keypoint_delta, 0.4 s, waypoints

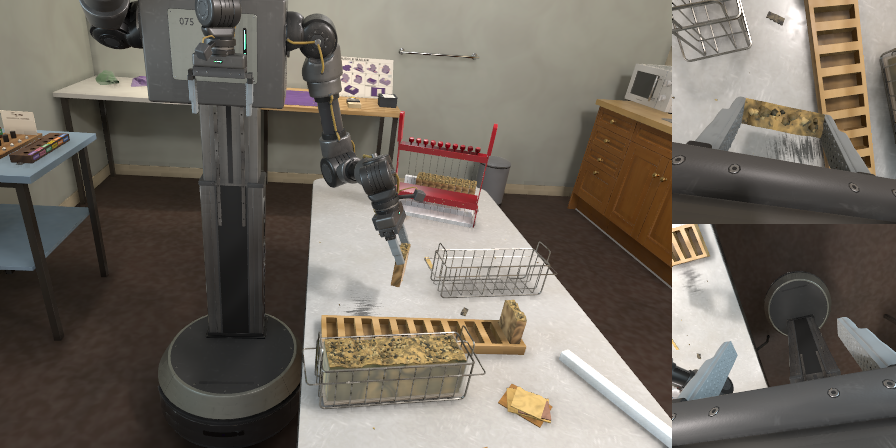R -243 256 1070, 0 100 0, -100 0 -6, 110. L 214 584 1041, 41 90 -13, -30 0 -95, 78. Base. Camera 750, 3 44 90, 100 -7 0

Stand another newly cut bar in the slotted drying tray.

R502500499500501501500501501 L637513386547497544476498531
